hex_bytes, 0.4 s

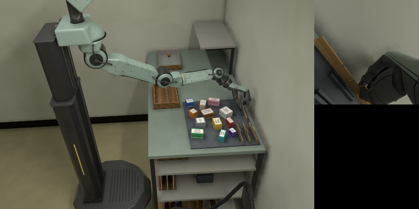R 477 1109 1388, 17 87 -47, 98 -18 4, 0, tips 20 47 149, 31 64 150, 8 65 150, -13 50 69. Base. Camera 1178, -3 61 79, 100 5 0

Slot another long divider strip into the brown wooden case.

72F84D67B800800800FFF8008008008008008008008008007F980B7F3800800800
